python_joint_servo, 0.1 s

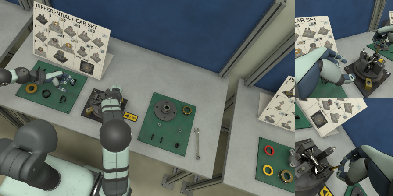R joints 157 -8 25 119 12 2 11, 493 -44 1017, 5 1 -100, 98 18 5, 0, tips 15 30 90, 16 44 92, 6 38 54, -8 36 48. L joints 138 73 44 123 24 -13 -24, 455 165 1043, -13 -73 -66, -98 18 0, 22, tips 12 -15 104, 13 -63 105, 5 -37 62, -8 -34 56. Torso joints 714. Base. Camera 33 -221 2039, 45 2 -89, 31 -94 13
right.servo_j([2.744, -0.138, 0.430, 2.073, 0.201, 0.034, 0.187])
right.gripper.move(0.000)
right.move_thumb(0.015, 0.030, 0.090)
right.move_index(0.016, 0.044, 0.092)
right.move_middle(0.006, 0.038, 0.054)
right.move_ring(-0.008, 0.036, 0.048)
left.servo_j([2.404, 1.280, 0.763, 2.152, 0.424, -0.235, -0.425])
left.gripper.move(0.022)
left.move_thumb(0.012, -0.015, 0.104)
left.move_index(0.013, -0.063, 0.105)
left.move_middle(0.005, -0.037, 0.062)
left.move_ring(-0.008, -0.034, 0.056)
torso.move(0.714)
base.move(0.000, 0.000, 0.000)

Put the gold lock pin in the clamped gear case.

right.servo_j([2.733, -0.138, 0.447, 2.097, 0.233, 0.101, 0.195])
right.gripper.move(0.001)
right.move_thumb(0.015, 0.035, 0.088)
right.move_index(0.016, 0.041, 0.090)
right.move_middle(0.006, 0.037, 0.054)
left.move_thumb(0.013, -0.015, 0.104)
left.move_index(0.013, -0.064, 0.105)
left.move_middle(0.006, -0.037, 0.063)
